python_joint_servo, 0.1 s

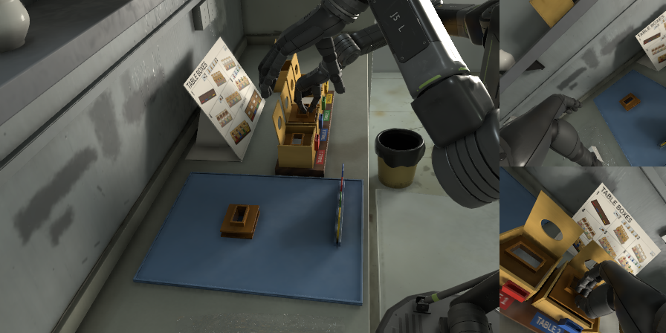R joints 67 64 -77 107 46 -59 50, 511 -315 119, 4 -6 -100, 100 3 4, 1, tips 15 38 124, 24 53 125, 6 54 125, -10 43 56, -22 42 51. L joints 109 58 -62 104 84 -104 43, 433 291 473, 0 0 -100, -100 0 0, 96, tips 15 12 123, 21 -106 124, 4 -106 125, -13 -107 122, -28 -104 102. Torso joints 355. Base. Camera 332 990 793, 24 -80 -56, -97 -23 -9
right.servo_j([1.163, 1.113, -1.346, 1.863, 0.797, -1.031, 0.872])
right.gripper.move(0.001)
right.move_thumb(0.015, 0.038, 0.124)
right.move_index(0.024, 0.053, 0.125)
right.move_middle(0.006, 0.054, 0.125)
right.move_ring(-0.010, 0.043, 0.056)
right.move_little(-0.022, 0.042, 0.051)
left.servo_j([1.909, 1.011, -1.088, 1.816, 1.458, -1.817, 0.750])
left.gripper.move(0.096)
left.move_thumb(0.015, 0.012, 0.123)
left.move_index(0.021, -0.106, 0.124)
left.move_middle(0.004, -0.106, 0.125)
left.move_ring(-0.013, -0.107, 0.122)
left.move_little(-0.028, -0.104, 0.102)
torso.move(0.355)
base.move(0.000, 0.000, 0.000)

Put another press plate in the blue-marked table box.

right.servo_j([1.153, 1.113, -1.345, 1.865, 0.790, -1.020, 0.883])
right.gripper.move(0.000)
right.move_thumb(0.016, 0.049, 0.120)
right.move_index(0.023, 0.048, 0.123)
right.move_middle(0.005, 0.048, 0.122)
right.move_ring(-0.011, 0.043, 0.056)
right.move_little(-0.021, 0.042, 0.051)
base.move(0.000, 0.000, -0.001)
